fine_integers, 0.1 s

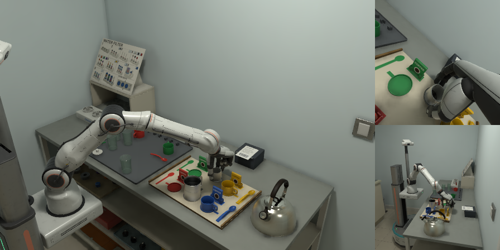R 661 -402 55, 0 1 -100, 98 18 0, 70, tips 21 21 177, 34 112 178, 9 113 178, -14 57 86, -31 57 77. Base. Camera -514 -1250 1113, 66 58 -48, 66 -75 -1
66133,-40189,5494,-20089,-24092,-85,7033,2100,2054,17675,3385,11180,17801,897,11254,17783,-1403,5736,8592,-3111,5684,7703,0,0,0

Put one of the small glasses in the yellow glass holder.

66137,-40207,5520,-20093,-24095,-89,7193,2114,1944,17675,3384,11251,17801,892,11323,17778,-1399,5735,8910,-3022,5568,8310,0,-18,-4
